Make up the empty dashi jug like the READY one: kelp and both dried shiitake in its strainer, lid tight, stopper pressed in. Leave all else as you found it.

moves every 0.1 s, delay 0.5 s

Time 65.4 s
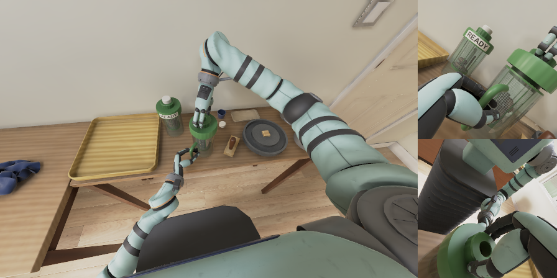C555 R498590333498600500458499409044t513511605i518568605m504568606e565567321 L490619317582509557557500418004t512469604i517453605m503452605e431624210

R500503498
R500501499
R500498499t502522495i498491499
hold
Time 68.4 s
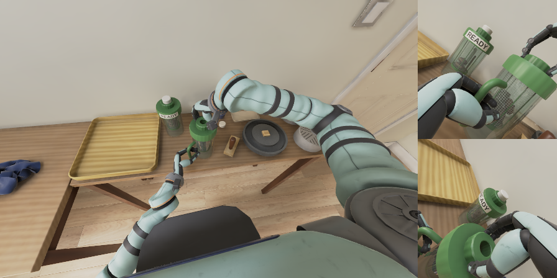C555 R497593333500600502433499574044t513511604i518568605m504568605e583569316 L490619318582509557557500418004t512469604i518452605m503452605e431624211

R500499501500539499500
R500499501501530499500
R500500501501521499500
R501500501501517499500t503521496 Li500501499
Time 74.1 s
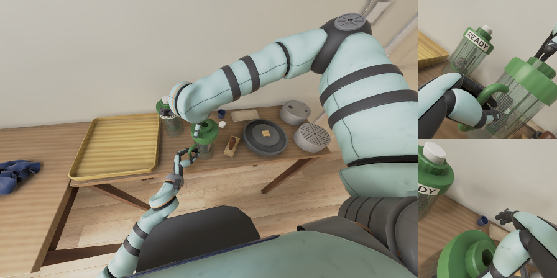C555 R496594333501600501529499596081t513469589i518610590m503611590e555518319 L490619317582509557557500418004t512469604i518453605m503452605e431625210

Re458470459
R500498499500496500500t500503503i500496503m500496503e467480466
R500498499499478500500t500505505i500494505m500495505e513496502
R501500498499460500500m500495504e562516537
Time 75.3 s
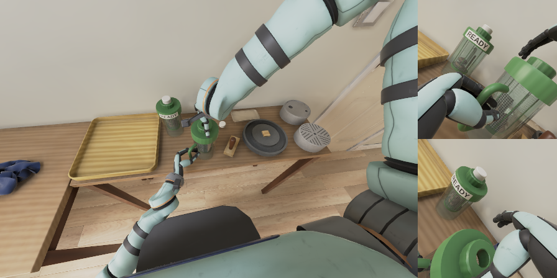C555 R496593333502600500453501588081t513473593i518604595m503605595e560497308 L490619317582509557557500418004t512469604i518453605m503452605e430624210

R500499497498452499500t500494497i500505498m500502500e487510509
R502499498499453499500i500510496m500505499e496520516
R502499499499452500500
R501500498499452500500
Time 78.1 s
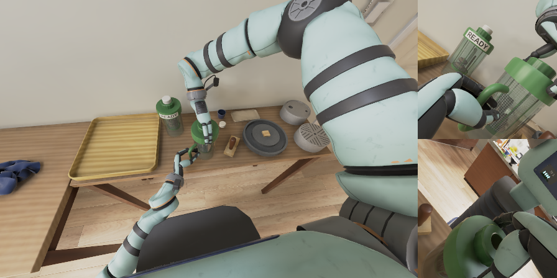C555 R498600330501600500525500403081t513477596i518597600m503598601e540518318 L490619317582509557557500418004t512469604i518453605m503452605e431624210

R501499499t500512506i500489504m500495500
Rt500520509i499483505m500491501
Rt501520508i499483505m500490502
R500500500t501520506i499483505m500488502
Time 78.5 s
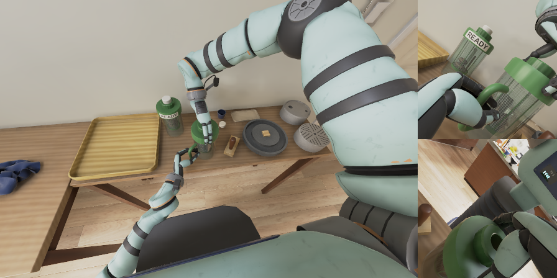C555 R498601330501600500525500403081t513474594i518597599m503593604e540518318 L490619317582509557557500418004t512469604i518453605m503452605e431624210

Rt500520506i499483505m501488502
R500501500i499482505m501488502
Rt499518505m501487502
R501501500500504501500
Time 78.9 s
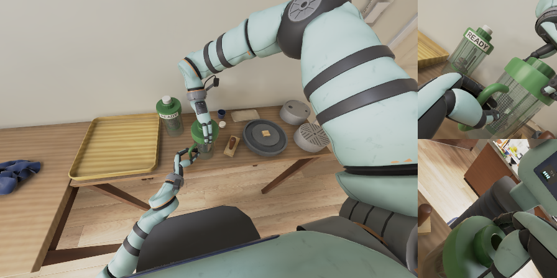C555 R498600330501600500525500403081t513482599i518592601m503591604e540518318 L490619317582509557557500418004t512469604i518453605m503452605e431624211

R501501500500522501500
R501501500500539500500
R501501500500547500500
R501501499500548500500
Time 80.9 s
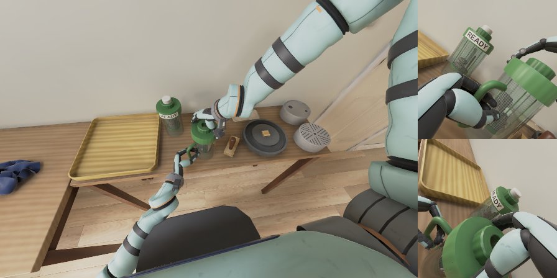C555 R498600330498600499433499575081t513482600i518592602m503590605e554495307 L490619317582509556557500418004t512469604i518452605m503452605e431624210

R500501499500526499500
R500501499500509499500
R500501500500502500500
hold
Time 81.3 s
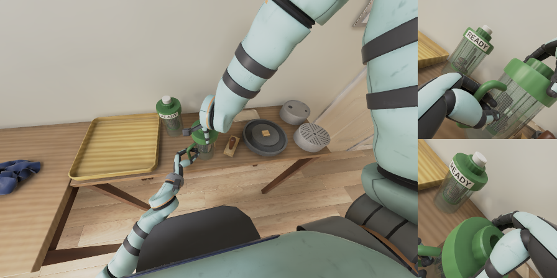C555 R498601331498600500499500600081t513482600i518592602m503590605e533492299 L490619318582509557557500418004t512469604i518452605m503452605e431624211

Re496501498
Li499500500
hold
Rt501514504m502486501
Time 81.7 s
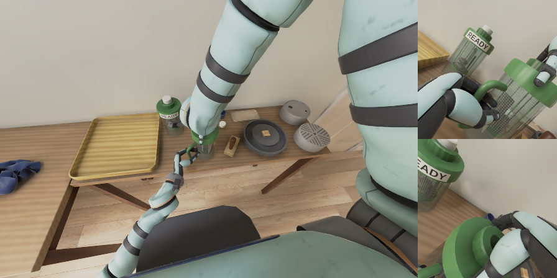C555 R498601331499600500522500597081t512482600i518592602m503590605e526492296 L490619318582509557557500418004t512469604i518452605m503452605e431624211

hold
hold
hold
Li501500500
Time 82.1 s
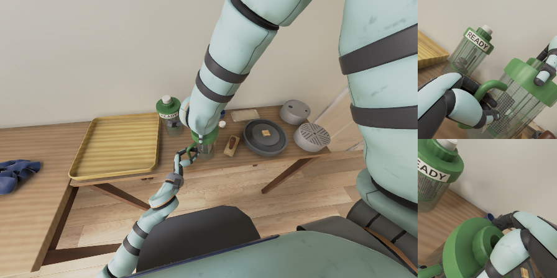C555 R498600331499600500522500598081t512482600i518592602m503590605e526491295 L490619318582509557557500418004t512469604i517452605m503452605e431624211

hold
hold
Rt501513503i498480504
hold
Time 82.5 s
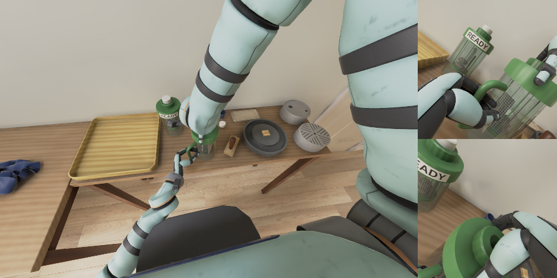C555 R498600331499600500522500597081t512482600i518592602m503590605e526491295 L490619318582509557557500418004t512469604i517452605m503452605e431624211

hold
hold
hold
R500501499
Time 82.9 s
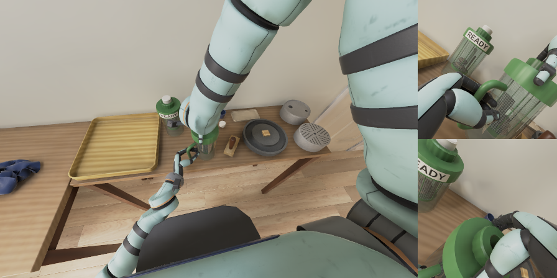C555 R498600331499600500522500597081t512482600i518592602m503590605e526491295 L490619318582509557557500418004t512469604i518452605m503452605e431624211

hold
hold
hold
hold
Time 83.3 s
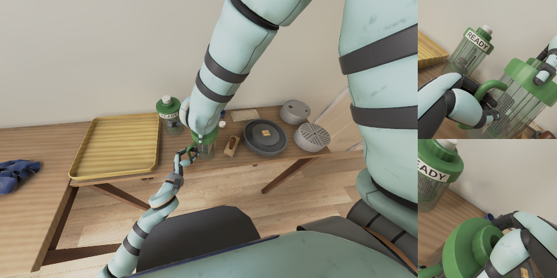C555 R498600331499600500522500597081t513482600i518591602m503590605e526491295 L490619318582509557557500418004t512469604i518452605m503452605e431624211

hold
hold
R500499499t499512504i498484504m502488501
Rt498505502i499493502m501495501
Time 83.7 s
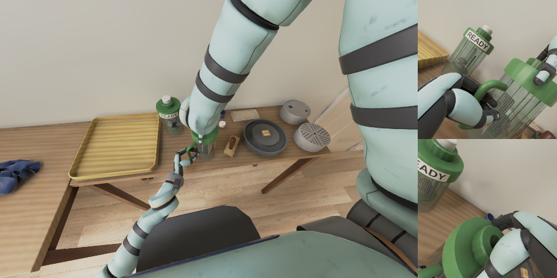C555 R498600331499600500522500597081t513482600i518591602m503590605e526491295 L490619318582509557557500418004t512469604i518452605m503452605e431624211

Rt500500499i500501500m500501500
R500499499t500500499i500501499m500501499
Rt501499499i500501499m500502499
Rt501498499i500501499m500502498
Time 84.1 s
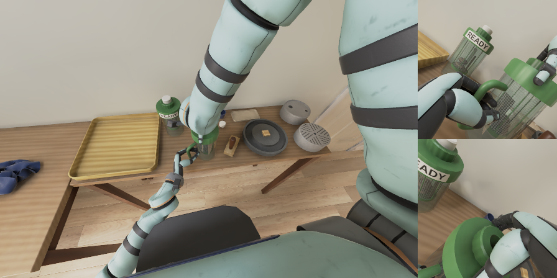C555 R498600330499600500522500597081t513482600i518591602m503590605e526491295 L490619318582509557557500418004t512469604i518453605m503452605e431624211

Rt501496498i500504498m500505497
Rt500491493i500510493m501512491
Rt499492493i500509495
Rt499496497i500506496m501507495
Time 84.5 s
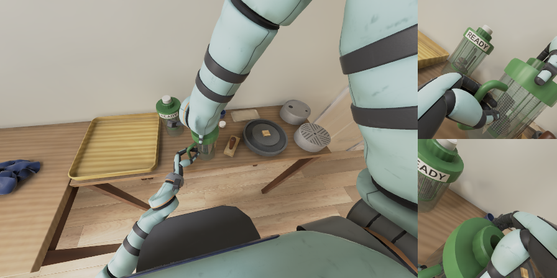C555 R498600330499600500522500597081t512481598i518594601m502592604e526491294 L490619317582509557557500418004t512469604i518453605m503452605e431624211

Rt500499500
R501497499
R501495499500498500500e510500506
R501496499500482500500t500501500e538506525
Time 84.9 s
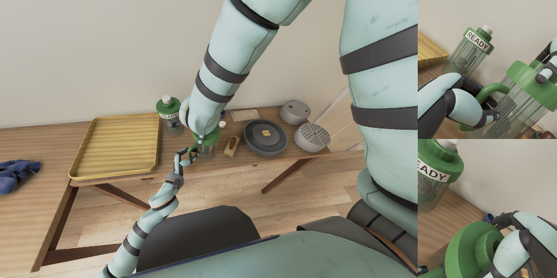C555 R498600330499600500522500597081t513475594i518602596m503602597e526491294 L490619317582509557557500418004t512469604i518452605m503452605e431624211

R500498499500461500500e573520544
R501499499500450501500e592534546
R503499501501447501500e583533529
R503498501501447501500
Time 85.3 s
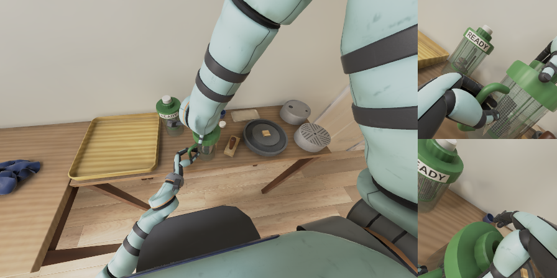C555 R498599330499600500521500598081t513474594i518604595m503604596e528491295 L490619317582509557557500418004t512469604i518452605m503452605e431624211

R500499498501446501500
R498498498500446501500
R499498499500446500500
R499498500501447500500e476490497
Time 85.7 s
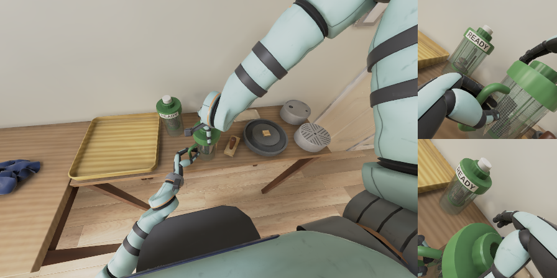C555 R498599330500600500456500590081t513474594i518604595m503604596e560501311 L490619317582509556557500418004t512469604i518453605m503452605e431624210

R499498499501447500500
R501499498500446500500e485514511
R501499498499447500500e494526517
R502500499500448499500e495533519
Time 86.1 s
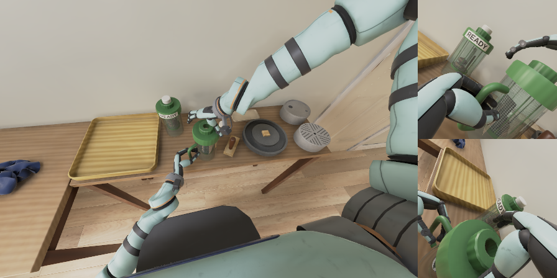C555 R498599330499600500404499529081t513474594i518604595m503604596e566501310 L490619317582509557557500418004t512469604i518453605m503452605e431624211

R502500500501448499500
R501499499501447499500
R499498498501447499500
R499498498500448499500
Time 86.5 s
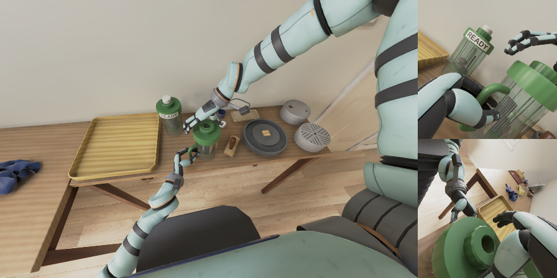C555 R498599330498600500413498451081t513474594i518604595m503604596e561506313 L490619317582509557557500418004t512469604i518452605m503452605e431624210

R499499498500449499500
R500501497500465499500
R501504497500486499500
hold
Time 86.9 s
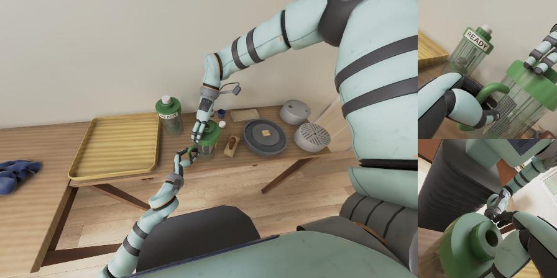C555 R498599330498600500485500401081t513474594i518604595m503604596e550515318 L490619317582509557557500418004t512469604i518453605m503452605e431624210

hold
R501499498
R500499498
hold
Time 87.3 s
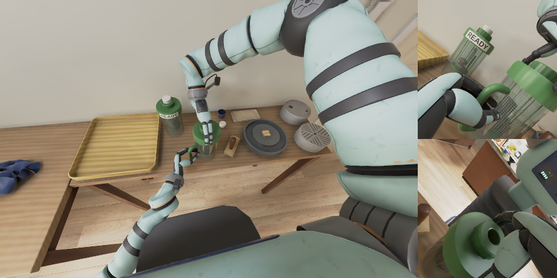C555 R499600330499600499526499403081t513474594i518604595m503604596e540518317 L490619317582509557557500418004t512469604i518452605m503452605e432624210

hold
R504499497
R507499495e502494498
R505499496e501497499
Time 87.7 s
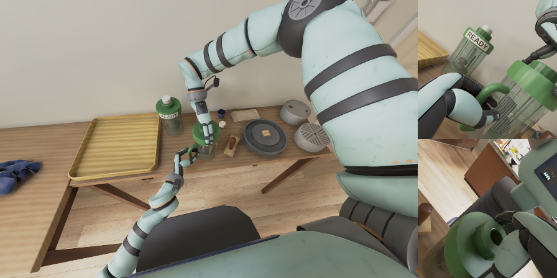C555 R498601330499600500526500403081t513474594i518604595m503604596e540518317 L490619317582509557557500418004t512469604i518452605m503452605e431624210

hold
hold
hold
hold
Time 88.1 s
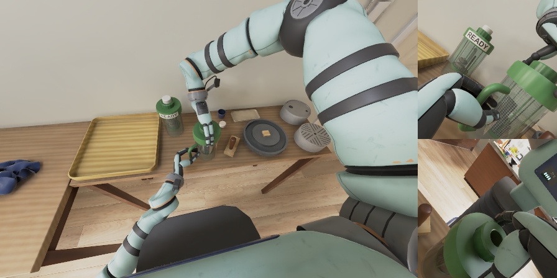C555 R500601329500600500526500403081t513474594i518604595m503604596e540517317 L490619317582509557557500418004t512469604i518452605m503452605e431624210

hold
R501499498
hold
R501499499
R501499499
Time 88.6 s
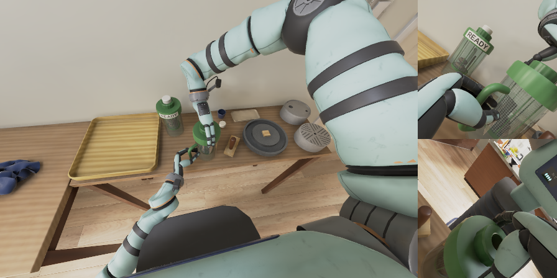C555 R500601329500600500526500403081t513474594i518604595m503604596e541516317 L490619317582509557557500418004t512469604i518452605m503452605e431624210

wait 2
Rt500504503i500495504m500495504
hold
Rt500504503i500494504m500495504
Rt500503502i500493504m500494503
Ri500493504m500494503
Rt500497498i500496503m500494503
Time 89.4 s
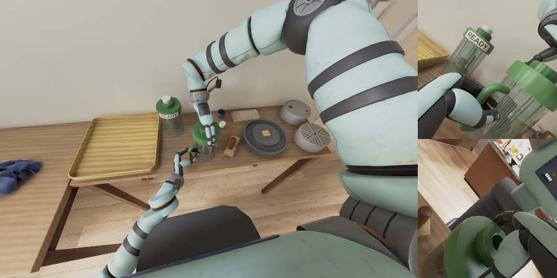C555 R500601328500600500526500403081t513474594i518604595m503604596e541516317 L490619317582509557557500418004t512469604i518452605m503452605e431624210

R500501499i500499500m500495503
R500503500i500499500m500496503
R500503500501500500500i499498500m500495502
Rm500495501
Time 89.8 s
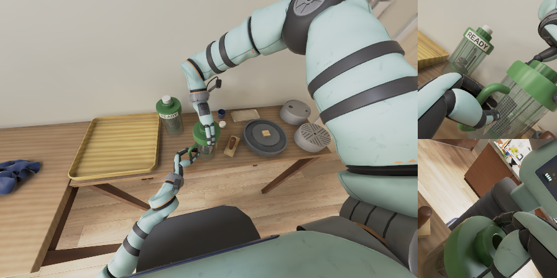C555 R500601328500600499526500403081t513479597i518597600m503596601e541516317 L490619317582509557557500418004t512469604i518452605m503452605e431624210

R500503501t500506503i499487505m500497500
Ri499486506
R500504501
hold
